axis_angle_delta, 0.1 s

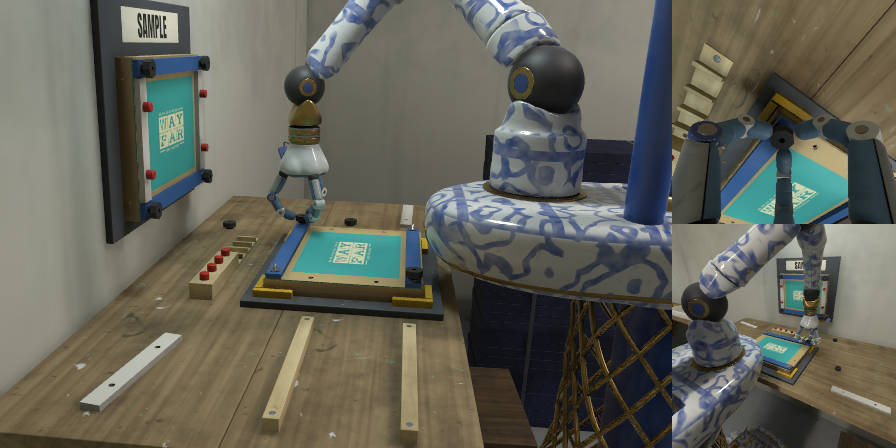R 454 -147 54, -1 0 -100, -99 -10 1, 29, tips 0 -22 132, 19 11 132, -20 11 132. Base. Camera 262 1056 384, 10 -96 -27, -99 -11 3

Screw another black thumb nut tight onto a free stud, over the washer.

position: 0.0 0.0 0.0; rotation: 0.14 -0.03 -0.99 0.3; gripper: 2.6; thumb: 0.0 0.3 0.0; index: -0.2 -0.1 0.0; middle: 0.2 -0.1 0.0
base: 0.0 0.0 0.0
